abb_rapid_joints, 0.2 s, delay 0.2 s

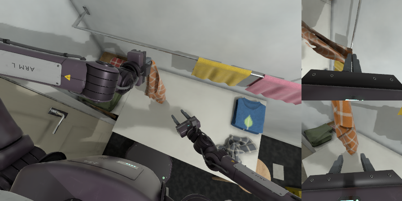R joints 62 81 -124 125 23 -5 53, 394 -173 250, 64 58 -49, 67 -74 0, 49. L joints 132 19 -110 121 -65 -21 98, 517 -4 531, 77 -16 -62, 62 0 78, 2. Torso joints 930. Base. Camera 215 -129 988, 29 16 -94, 23 -97 -9
T_ROB_R: MoveAbsJ [61.5,81.5,-123.6,125.5,22.6,-5.3,52.7], vmax, fine, tool0;
T_ROB_R: g_MoveTo 49.1;
T_ROB_L: MoveAbsJ [132.2,19.3,-110.2,121.4,-64.9,-21.1,97.7], vmax, fine, tool0;
T_ROB_L: g_MoveTo 2.4;
Set_torso [930.1];
Set_base [0.0,0.0,0.0];

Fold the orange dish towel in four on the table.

T_ROB_L: g_MoveTo 0.0;
Set_base [0.0,0.2,0.0];
